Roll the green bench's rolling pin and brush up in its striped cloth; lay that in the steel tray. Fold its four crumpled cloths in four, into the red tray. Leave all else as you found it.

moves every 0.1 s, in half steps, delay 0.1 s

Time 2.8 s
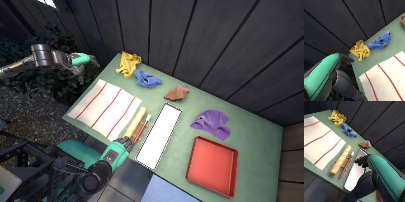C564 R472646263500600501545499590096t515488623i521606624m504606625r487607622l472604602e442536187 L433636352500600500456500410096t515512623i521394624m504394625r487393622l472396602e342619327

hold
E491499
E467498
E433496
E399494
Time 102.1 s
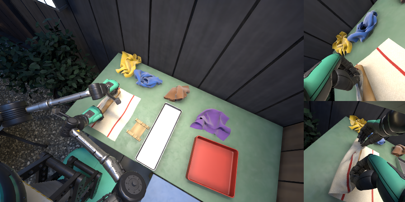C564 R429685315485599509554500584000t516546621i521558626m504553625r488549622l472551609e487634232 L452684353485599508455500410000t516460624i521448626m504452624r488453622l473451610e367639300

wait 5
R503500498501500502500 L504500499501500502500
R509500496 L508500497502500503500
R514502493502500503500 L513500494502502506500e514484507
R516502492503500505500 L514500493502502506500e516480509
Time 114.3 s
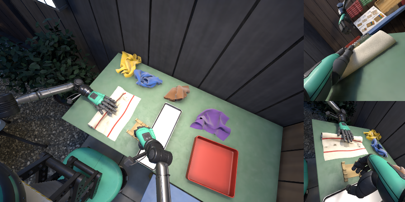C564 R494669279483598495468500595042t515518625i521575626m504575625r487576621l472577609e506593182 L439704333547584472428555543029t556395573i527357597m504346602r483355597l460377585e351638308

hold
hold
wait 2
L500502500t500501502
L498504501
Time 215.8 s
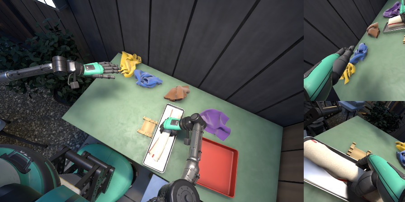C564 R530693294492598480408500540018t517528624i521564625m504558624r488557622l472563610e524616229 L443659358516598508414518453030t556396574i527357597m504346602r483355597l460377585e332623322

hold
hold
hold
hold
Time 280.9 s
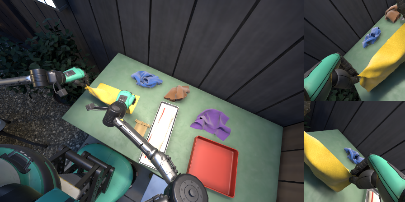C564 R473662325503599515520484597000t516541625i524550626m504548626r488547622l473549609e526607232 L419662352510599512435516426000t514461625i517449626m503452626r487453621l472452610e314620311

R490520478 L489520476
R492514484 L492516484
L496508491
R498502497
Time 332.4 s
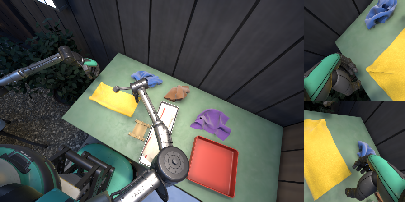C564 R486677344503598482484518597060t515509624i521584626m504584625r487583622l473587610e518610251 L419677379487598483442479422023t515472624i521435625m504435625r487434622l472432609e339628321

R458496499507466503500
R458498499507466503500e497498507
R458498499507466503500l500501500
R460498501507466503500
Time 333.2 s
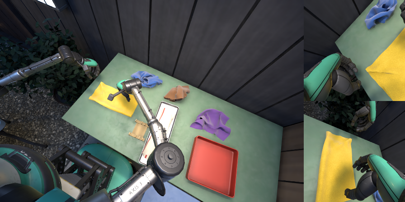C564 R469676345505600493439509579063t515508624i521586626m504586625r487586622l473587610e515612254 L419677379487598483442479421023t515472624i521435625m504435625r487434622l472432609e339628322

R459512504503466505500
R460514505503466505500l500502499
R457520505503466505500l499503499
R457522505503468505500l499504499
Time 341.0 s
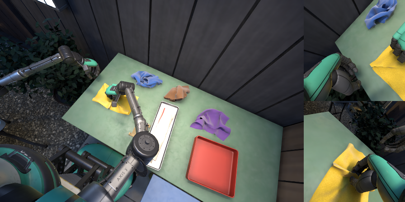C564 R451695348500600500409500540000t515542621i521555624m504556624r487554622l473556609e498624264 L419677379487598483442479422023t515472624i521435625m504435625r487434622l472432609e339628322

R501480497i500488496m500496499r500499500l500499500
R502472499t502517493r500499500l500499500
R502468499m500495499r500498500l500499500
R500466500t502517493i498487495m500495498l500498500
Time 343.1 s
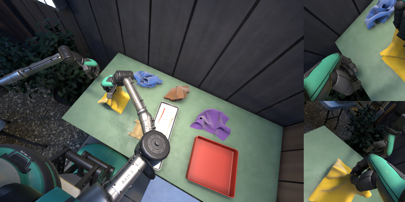C564 R451672347500600500410500543000t514543622i520556626m504554625r487549622l472551609e506614263 L419677379487598483442479422023t515472624i521435625m504435625r487434622l472432609e339628321

R502460499500506500500
R500464500
R500468500500504500500
R500474500
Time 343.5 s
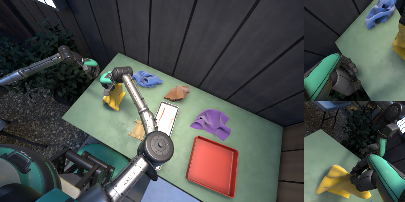C564 R452664347500600500411500546000t514543622i520556626m504554625r487549622l472551609e508611262 L419677379487598483442479422023t515472624i521435625m504435625r487434622l472432609e339628321

R500482500500502500500
hold
hold
hold
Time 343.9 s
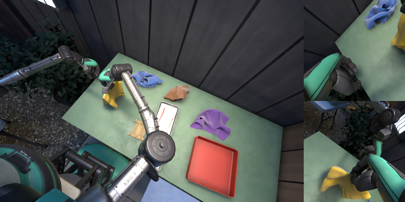C564 R451660347500600500412500547000t514543622i520556626m504554625r487549622l472551609e509610262 L419677379487598483442479422023t515472624i521435625m504435625r487434622l472432609e339628321

hold
hold
hold
hold
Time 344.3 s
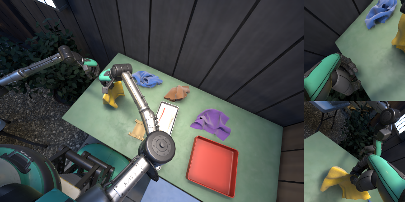C564 R452660347500600500412500547000t514543622i520556626m504554625r487549622l472551609e509610262 L419677379487598483442479422023t515472624i521435625m504435625r487434622l472432609e339628321

hold
hold
hold
hold
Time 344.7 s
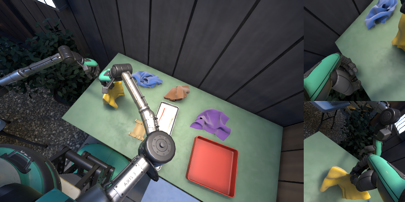C564 R451660347500600500412500547000t514543622i520556626m504554625r487549622l472551609e509610262 L419677379487598483442479422023t515472624i521435625m504435625r487434622l472432609e339628321

hold
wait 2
R502498499500502500500
R507490496500504500500
R514482488500506500500
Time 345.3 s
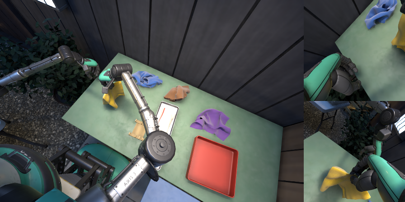C564 R452660347500600500412500548000t514543622i520556626m504554625r487549622l472551609e509610262 L419677379487598483442479422023t515472624i521435625m504435625r487434622l472432609e339628321

R525472480500510500500e529482475
R534464472500514500500e537478465
R544456465500516500500e543476454
R550454459500518500500e543478446
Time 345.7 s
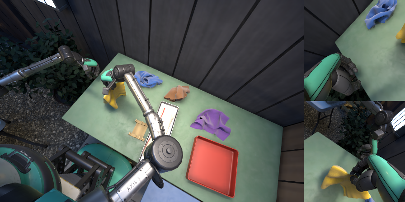C564 R456655343500600500416500554000t514543622i520556626m504554625r487549622l472551609e514607257 L419677379487598483442479422023t515472624i521435625m504435625r487434622l472432609e339628322

R553458457498520501500e543478442
R553462454498520501500
R557472452500520500500
R558478451500520500500
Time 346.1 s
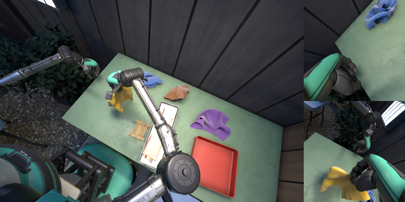C564 R465647336500600500423500563000t514543622i520556626m504554625r487549622l472551609e523602245 L419677379487598483442479422023t515472624i521435625m504435625r487434622l472432609e339628322

R561488447498522501500
R561492444498524501500
R564494442499526498500
R567494438499524498500
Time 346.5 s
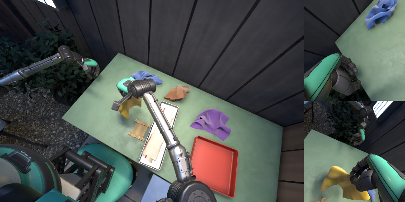C564 R478643325499600500433499575000t514543622i520556626m504554625r487549622l472551609e529600229 L419677379487598483442479422023t515472624i521435625m504435625r487434622l472432609e339628322

R570494436500524500500
R570494433498524501500
R571496430498526501500
R571496430498526501500
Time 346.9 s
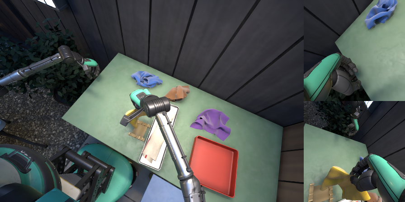C564 R494642310500600501450499586000t514543622i520556626m504554625r487549622l472551609e531596209 L419677379487598483442479422023t515472624i521435625m504435625r487434622l472432609e339628322

R571496430499524498500
R570496428499524498500
R569498427498524501500
R567498428498524501500
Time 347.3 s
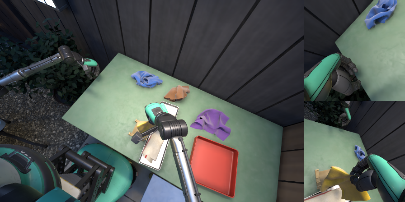C564 R508641295500600501466499594000t514543622i520556626m504554625r487549622l472551609e527589190 L419677379487598483442479422023t515472624i521435625m504435625r487434622l472432609e339628322

R565500429500524500500e462472427
R563500428500524500500
R560498428500522500500
R558500425497522499500
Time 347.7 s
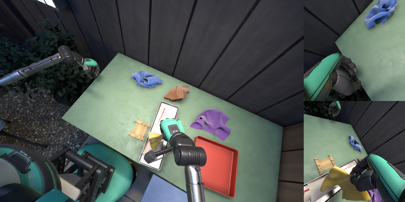C564 R522641280500600501483499599000t514543622i520556626m504554625r487549622l472551609e519582174 L419677379487598483442479421023t515472624i521435625m504435625r487434622l472432609e339628321

R558500422497520499500
R556502419500518500500
R554504415500518500500
R553504414500518500500
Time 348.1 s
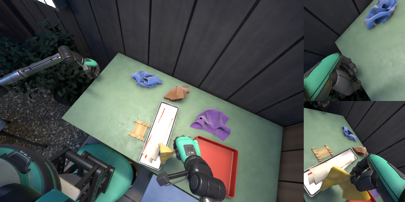C564 R534641264500600501498499600000t514543622i520556626m504554624r487549622l472551609e509577162 L419677379487598483442479422023t515472624i521435625m504435625r487434622l472432609e339628321

R551504415498520501500
R550504417498520501500
R548506421499518498500
R548508424499518498500
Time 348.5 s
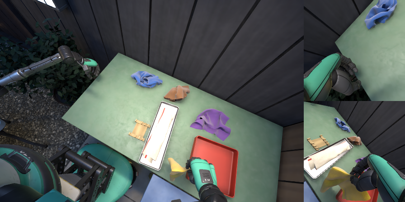C564 R544642246499600501512500599000t514543622i520556626m504554624r487549622l472551609e499575154 L419677379487598483442479422023t515472624i521435625m504435625r487434622l472432609e339628321

R546508432500518500500
R545508438498518501500e483510490
R543510446498516501500
R543512454500514500500
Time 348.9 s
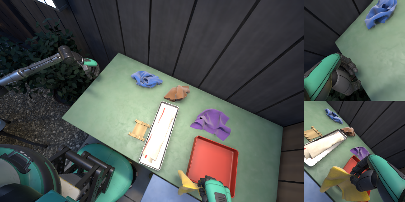C564 R553644233500600501523499597000t514543622i520556626m504554624r487549622l472551609e493576151 L419677379487598483442479422023t515472624i521435625m504435625r487434622l472432609e339628321

R541516457499510498500
R539522461499506498500
R537528465500506500500
R535530469500506500500
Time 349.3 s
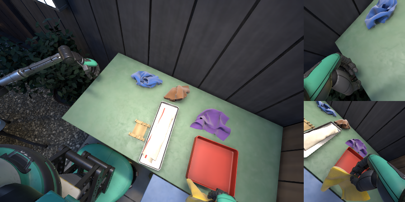C564 R563648222500600500532500595000t514543622i520556626m504554624r487549622l472551609e493578150 L419677379487598483442479421023t515472624i521435625m504435625r487434622l472432609e339628322

R531530474
R524528479499504498500
R520522487
R513514491500504500500
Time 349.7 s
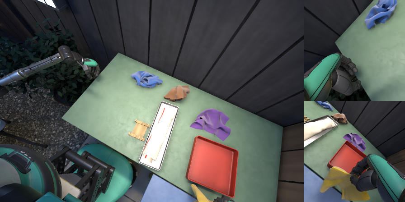C564 R569653217499600500534500594000t514543622i520556626m504554624r487549622l472551609e495581151 L419677379487598483442479421023t515472624i521435625m504435625r487434622l472432609e339628322

R507506496500502500500
R502502499
hold
hold
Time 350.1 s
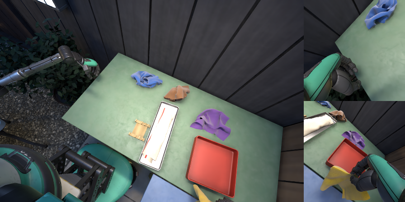C564 R571656215500600500536500593000t514543622i520556626m504554624r487549622l472551609e496582152 L419677379487598483442479421023t515472624i521435625m504435625r487434622l472432609e339628322

hold
hold
hold
hold
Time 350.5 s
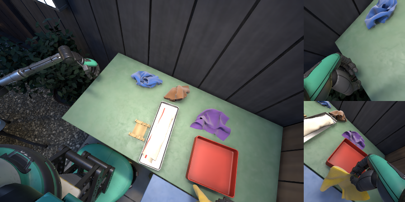C564 R571656216500600500536500593000t514543622i520556626m504554624r487549622l472551609e496582152 L419677379487598483442479422023t515472624i521435625m504435625r487434622l472432609e339628322

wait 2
R503500505
R508500512
R515500522
R518500526
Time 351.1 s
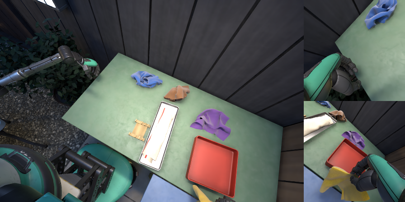C564 R572656217500600500536500593000t514543622i520556626m504554624r487549622l472551609e497582152 L419677379487598483442479421023t515472624i521435625m504435625r487434622l472432609e339628322

R521504534
R521506539
R523506540
R521506539
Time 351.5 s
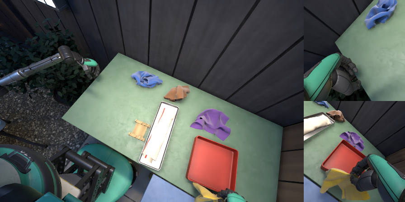C564 R576657223500600500536500593000t514543622i520556626m504554624r487549622l472551609e503583157 L419677379487598483442479421023t515472624i521435625m504435625r487434622l472432609e339628322

R520508537
R517510536
R517512536497500499500
R517514536
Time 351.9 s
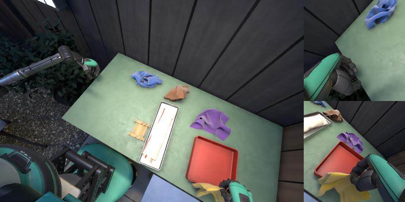C564 R580659231499600500536500593000t514543622i520556626m504554624r487549622l472551609e509584162 L419677379487598483442479421023t515472624i521435625m504435625r487434622l472432609e339628322

R516520535496500501500
R514524534496500501500
R512528535494500502500
R512530535494500502500
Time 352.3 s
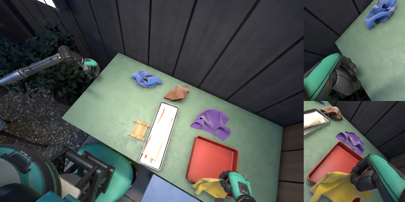C564 R584663239499600497536503593000t514543622i520556626m504554624r487549622l472551609e515585169 L419677379487598483442479421023t515472624i521435625m504435625r487434622l472432609e339628322

R511530534496500501500
R511530534496500501500
R512528533494500502500
R514528534494500502500
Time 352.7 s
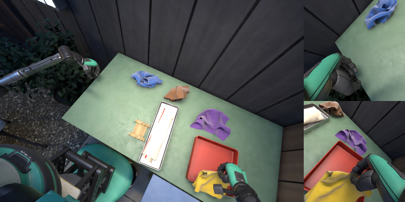C564 R586669245497600494536507593000t514543622i520556626m504554624r487549622l472551609e521587176 L419677379487598483442479422023t515472624i521435625m504435625r487434622l472432609e339628322

R512528533494500502500
R511530534494500502500
R511530531494500502500
R512530533493500500500
